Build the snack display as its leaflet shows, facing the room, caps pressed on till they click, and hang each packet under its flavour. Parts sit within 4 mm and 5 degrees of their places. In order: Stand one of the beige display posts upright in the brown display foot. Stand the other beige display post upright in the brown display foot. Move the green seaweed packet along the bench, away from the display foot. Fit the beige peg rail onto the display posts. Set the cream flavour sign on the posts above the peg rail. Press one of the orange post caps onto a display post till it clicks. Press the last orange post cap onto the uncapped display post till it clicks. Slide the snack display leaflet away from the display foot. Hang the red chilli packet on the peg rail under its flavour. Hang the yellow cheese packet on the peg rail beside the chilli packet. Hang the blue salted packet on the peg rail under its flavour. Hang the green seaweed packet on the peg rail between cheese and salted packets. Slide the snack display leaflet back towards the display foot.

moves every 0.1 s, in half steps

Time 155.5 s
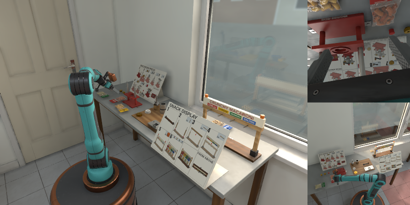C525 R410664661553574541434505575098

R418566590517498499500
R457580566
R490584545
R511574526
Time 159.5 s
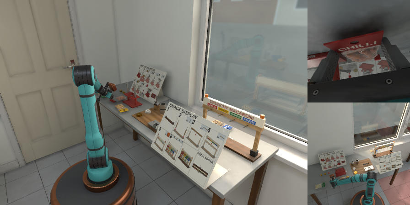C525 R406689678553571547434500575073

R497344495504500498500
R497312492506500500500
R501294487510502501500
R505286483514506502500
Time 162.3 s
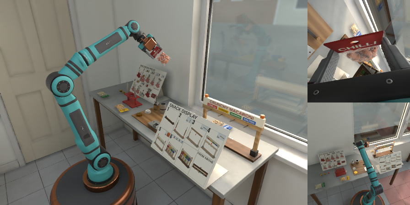C525 R507572591568573509570432520073

R631568382517550531500
R635584378519552533500
R632600374519554535500
R629616375520554537500
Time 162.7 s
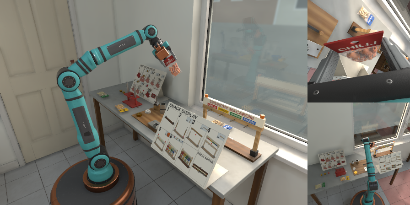C525 R528585573555583500583445493073

R621628377522554539500
R614638380523554539500
R606648383523554538500
R597654387522552537500
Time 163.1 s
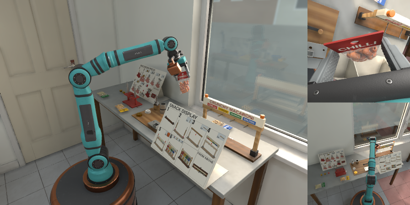C525 R546606555536593499586466462073

R591660391522552534500
R585662395523552533500
R580662394521550529500
R578660394522550526500
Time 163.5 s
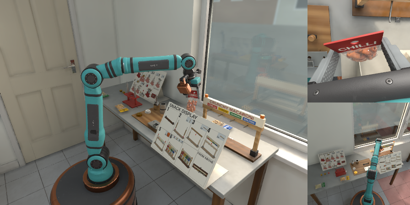C525 R560632538519598503576487437073

R574640402520546520500
R566608415518538514500
R549568436511528508500
R529532461
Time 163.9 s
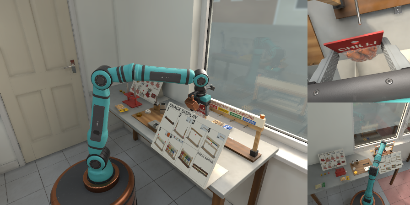C525 R570649525512599510562500422073

hold
hold
hold
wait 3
R496498505
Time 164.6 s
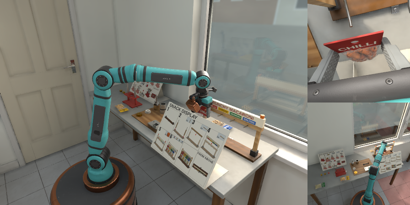C525 R572650524512599509561500421073

hold
hold
hold
hold
R505506509
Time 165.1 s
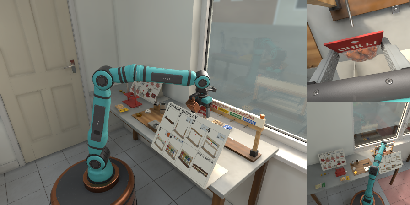C525 R571650524512599509561500421073

R513516515
R518520519502500497500
R518518516505500494500
R515510514506500492500
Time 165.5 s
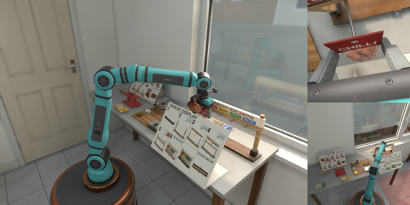C525 R574653526513599510561500421073

R511506511507500490500
R510504510509500489500
R508504509509500489500
R505504509509500489500
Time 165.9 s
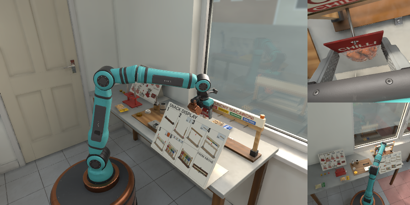C525 R576654528518597515561500421073

R508504509509502489500
R508502509509502489500
R508500509507500488500
R507500508508500486500
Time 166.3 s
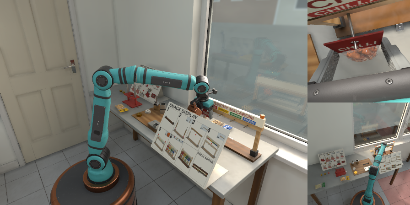C525 R578655529524595519561500420073

R506500509510500487500
R507500508510500487500
R507500508510500487500
R508500509510500487500
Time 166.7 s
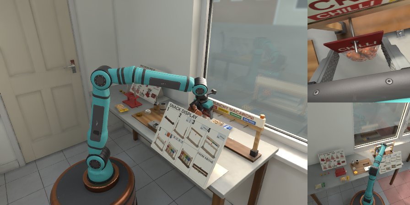C525 R579656530530592524561500421073

R507500508510500487500
R506500509508500489500
R507498508508500489500
R506498509508500489500
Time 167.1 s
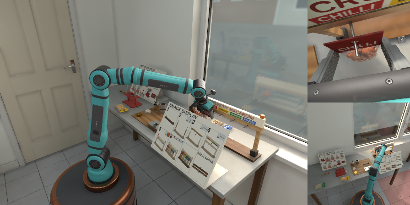C525 R581656531536589528561501421073

R507498508508500489500
hold
R500498503
hold
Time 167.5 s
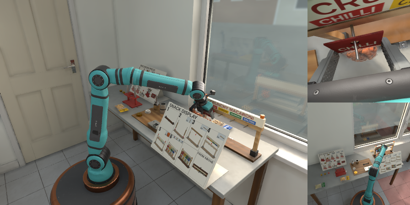C525 R582657532540586531561501421073

hold
hold
R497496500500500500525
hold
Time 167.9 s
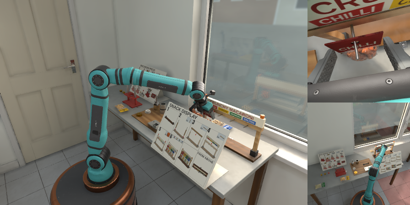C525 R582657532540586531561501421092

hold
hold
R492482497
R480456490
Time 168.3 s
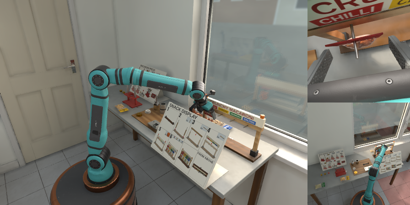C525 R581656532540586532561501421098

R470424487498492496500
R464396498493476492500
R457382517488458486500
R447376539484444479500
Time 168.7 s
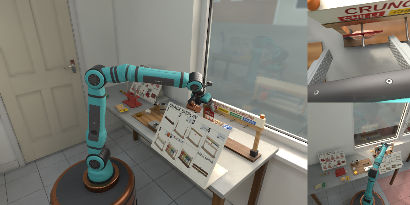C525 R576640532540585534571495430098

R433380558484434474500
R420388570483432470500
R413398577483430468500
R408410580482430467500
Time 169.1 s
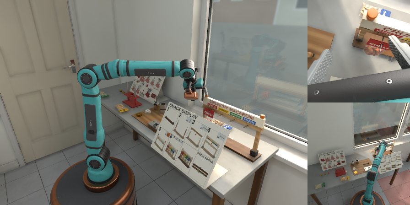C525 R564623542540583540589476461098

R405420583482430464500
R403430584482432464500
R400440583484432463500
R400448581484434462500
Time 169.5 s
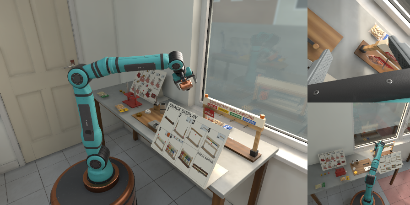C525 R549613555539579547590456499098

R399456580484434461500
R399464580486434461500
R398472578485432461500
R397478576485432461500
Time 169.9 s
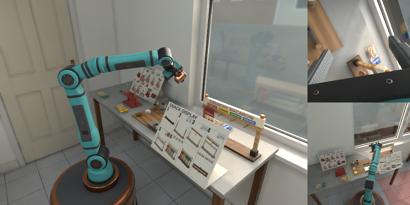C525 R534607568537575554572440534098

R397486575486432460500
R395492575487434461500
R395500574488434462500
R395508571488432461500
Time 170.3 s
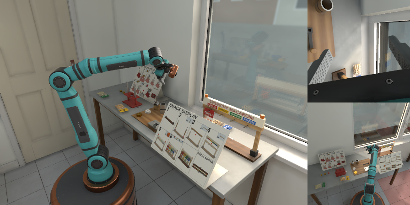C525 R518606580532572561541431560098

R395514570489432460500
R394522568491432459500
R392528565491432461500
R393536563491432461500
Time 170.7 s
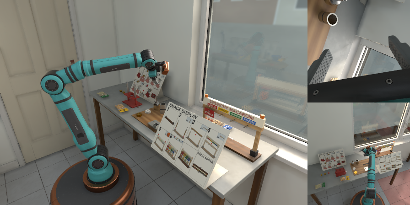C525 R501610591524570567500431572098

R394542561493432462500
R393548560493430463500
R393556558494430464500
R394562557497430463500
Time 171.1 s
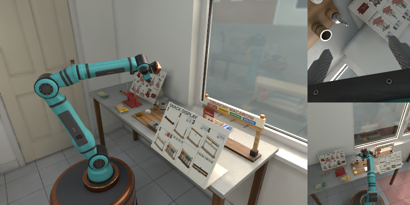C525 R485618601512569571459438567098

R393568557497430462500
R394576553498430464500
R393580552498430466500
R394588549500430466500
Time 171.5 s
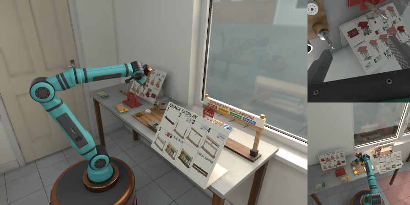C525 R468630609499569572426451545098

R396592547501428466500
R398596543502428465500
R401600542504428466500
R404604542505428467500
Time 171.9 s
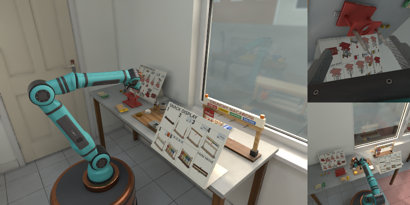C525 R452645616484570570406468512098

R407606539507428468500
R412606536508428469500
R419602533511430468500
R427598531514430468500
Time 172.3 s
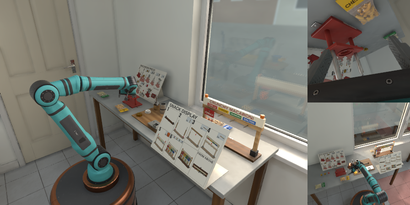C525 R439662622471571564405485473098

R440594529515438471500
R454592529513452479500
R466588529510468487500
R474582527
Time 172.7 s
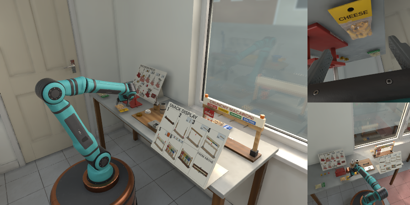C525 R432676627463571560414499449098

R481564521
hold
R495516504
hold
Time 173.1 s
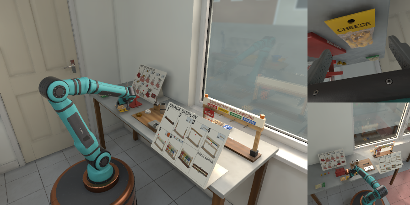C525 R430683629462570560415500447098

hold
hold
hold
hold
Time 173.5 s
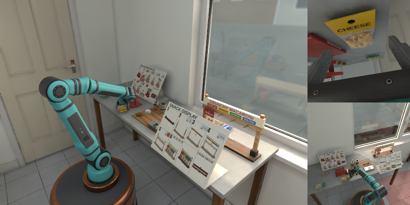C525 R430683629462570560415500447098

hold
R498500499
hold
hold
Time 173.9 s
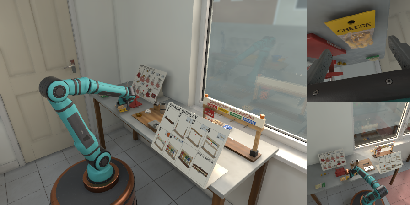C525 R430683629462570560415500447098

hold
hold
hold
hold
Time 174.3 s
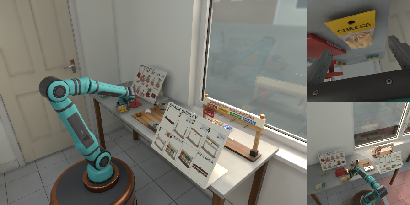C525 R430683629462570560415500447098

hold
hold
R501512498
R502526501
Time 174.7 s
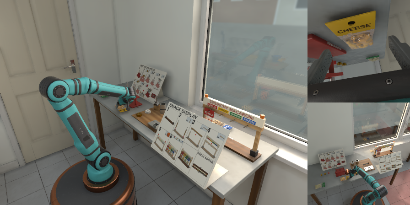C525 R430684629462570560415500447098

R500538504
R496540510
R494536510
R492530509
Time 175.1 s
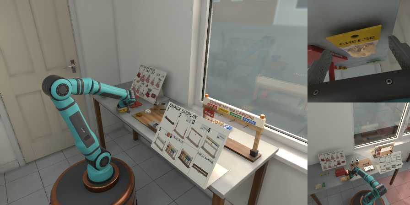C525 R430690630462570560415500447098

R494520506
hold
hold
hold
hold
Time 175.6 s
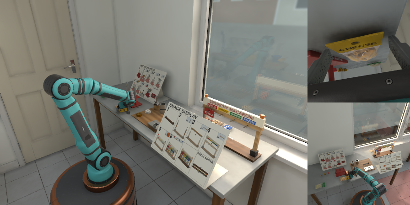C525 R429692631462570560415500447098

R498498499498500499469
hold
hold
hold
